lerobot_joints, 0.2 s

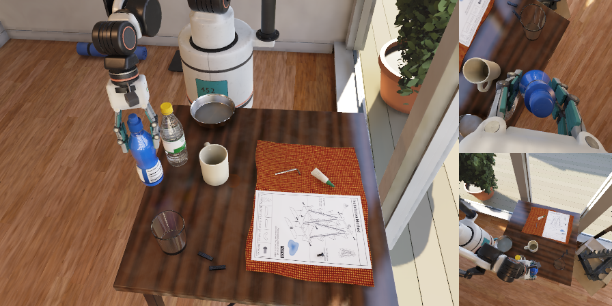R joints 8 22 125 8 75 -27, 667 -59 196, 28 9 -96, 30 -95 0, 63. Torso joints 231. Camera 1258 295 853, -65 -14 -75, -16 99 -5
{"j1.pos": 8.2, "j2.pos": 21.7, "j3.pos": 125.0, "j4.pos": 7.6, "j5.pos": 74.7, "j6.pos": -26.7, "grip.pos": 53, "t1.pos": 230.7}

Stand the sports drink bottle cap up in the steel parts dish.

{"j1.pos": 10.1, "j2.pos": 19.8, "j3.pos": 125.3, "j4.pos": 8.2, "j5.pos": 75.0, "j6.pos": -29.1, "grip.pos": 48, "t1.pos": 230.8}
